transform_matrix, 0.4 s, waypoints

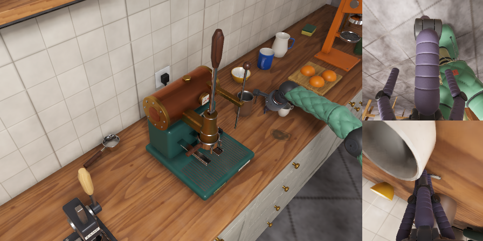R 304 -929 17, 9 -50 -86, -16 85 -51, 2. L 570 -15 55, 0 0 -100, 0 -100 0, 102. Camera 690 138 995, 1 -71 -71, -100 -2 0
right matrix: -0.983 -0.159 0.092 0.304 -0.184 0.845 -0.502 -0.929 0.002 -0.510 -0.860 0.017; gripper: 0.002
left matrix: 1.000 0.000 -0.002 0.570 0.000 -1.000 0.002 -0.015 -0.002 -0.002 -1.000 0.055; gripper: 0.102

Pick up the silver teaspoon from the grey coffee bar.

right matrix: -0.829 -0.474 0.298 0.297 -0.560 0.697 -0.448 -0.831 0.005 -0.538 -0.843 0.013; gripper: 0.000
left matrix: 1.000 0.000 -0.001 0.571 0.000 -1.000 0.001 -0.016 -0.001 -0.001 -1.000 0.055
